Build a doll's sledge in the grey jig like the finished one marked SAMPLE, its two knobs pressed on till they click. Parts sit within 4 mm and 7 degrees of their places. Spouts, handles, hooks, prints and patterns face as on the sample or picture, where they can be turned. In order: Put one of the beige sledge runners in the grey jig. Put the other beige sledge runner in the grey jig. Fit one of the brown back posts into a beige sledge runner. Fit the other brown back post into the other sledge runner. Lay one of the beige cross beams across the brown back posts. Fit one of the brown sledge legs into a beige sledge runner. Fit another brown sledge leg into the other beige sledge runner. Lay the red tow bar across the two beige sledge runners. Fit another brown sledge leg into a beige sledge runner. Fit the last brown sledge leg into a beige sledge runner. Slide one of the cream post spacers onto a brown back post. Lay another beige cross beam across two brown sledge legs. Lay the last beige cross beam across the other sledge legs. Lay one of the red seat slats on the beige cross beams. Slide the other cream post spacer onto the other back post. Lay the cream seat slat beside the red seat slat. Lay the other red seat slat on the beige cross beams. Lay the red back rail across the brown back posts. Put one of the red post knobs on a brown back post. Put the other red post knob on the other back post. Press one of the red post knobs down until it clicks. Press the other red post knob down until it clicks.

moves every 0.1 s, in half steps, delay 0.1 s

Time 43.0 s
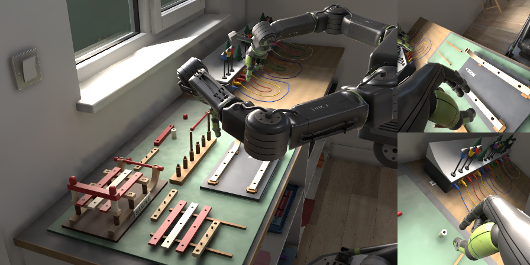C528 R539651641486599500502500600007t515531624i515562625m506544574r490540566l478539560e616599645 L514649528500600500434500425028t515475625i523432625m506432625r490460566l478461559e534612449

B500501571
B501501571
B501501567
B500501560
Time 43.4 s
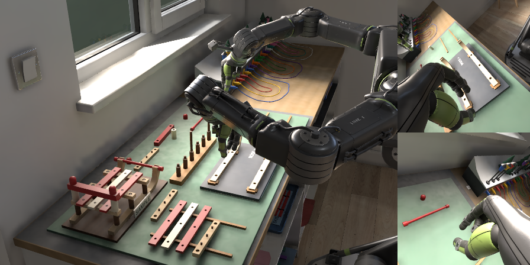C528 R517651616487599498480500598007t515531624i515562625m506544574r490540566l478539560e591599637 L516649500500600500451500413028t515475625i523432625m506432625r490460566l478461559e553612428

B500501550
L504496502498500500500 B501501539
B501501525
B500500511
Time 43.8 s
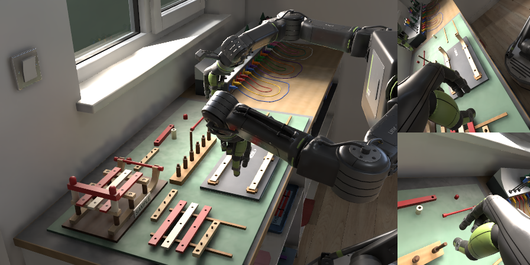C528 R504651595487599496465499594007t515531624i515562625m506544574r490540566l478539560e574599627 L522649480500600500466500406028t515475625i523432625m506432625r490460566l478461559e569612415

hold
hold
hold
hold
